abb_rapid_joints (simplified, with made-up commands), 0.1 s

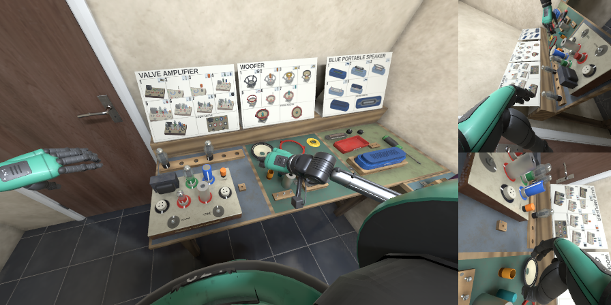R joints -25 62 -1 134 26 -45 -12, 394 -277 128, 42 -35 -84, 65 76 0, 57, tips 14 11 124, 24 83 125, 6 83 125, -10 40 66, -22 39 60. L joints -11 47 25 116 92 -68 -76, 432 333 240, 52 -7 -85, -28 93 -25, 96, tips 15 12 123, 21 -106 124, 4 -106 125, -13 -107 122, -28 -104 102. Torso joints 365. Base. Head -14 46. Camera 89 -20 602, 66 -17 -73, -25 -97 1
T_ROB_R: MoveAbsJ [-25.3,62.3,-0.7,133.6,26.2,-44.7,-11.6], v10, fine, tool0;
T_ROB_R: g_MoveTo 57.3;
T_ROB_R: Set_thumb [14.4,10.7,124.0];
T_ROB_R: Set_index [23.6,82.9,125.3];
T_ROB_R: Set_middle [6.2,83.1,125.1];
T_ROB_R: Set_ring [-9.9,40.3,66.2];
T_ROB_R: Set_little [-21.6,38.9,59.7];
T_ROB_L: MoveAbsJ [-11.2,47.4,25.1,115.6,91.9,-67.9,-76.1], v10, fine, tool0;
T_ROB_L: g_MoveTo 96.0;
T_ROB_L: Set_thumb [15.1,12.0,123.1];
T_ROB_L: Set_index [21.1,-105.7,124.2];
T_ROB_L: Set_middle [4.0,-106.2,125.3];
T_ROB_L: Set_ring [-12.5,-106.9,121.5];
T_ROB_L: Set_little [-28.1,-104.4,102.2];
Set_torso [364.7];
Set_base [0.0,0.0,0.0];
Set_head [-14.3,45.8];

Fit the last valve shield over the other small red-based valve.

T_ROB_R: MoveAbsJ [-42.3,64.9,14.5,131.7,30.4,-35.7,-14.9], v800, fine, tool0;
T_ROB_R: g_MoveTo 57.4;
T_ROB_R: Set_thumb [14.6,10.4,124.0];
T_ROB_R: Set_index [23.6,83.1,125.3];
T_ROB_R: Set_middle [6.2,83.3,125.1];
T_ROB_R: Set_little [-21.4,38.8,59.8];
Set_base [0.0,0.1,0.0];
Set_head [-14.3,45.7];
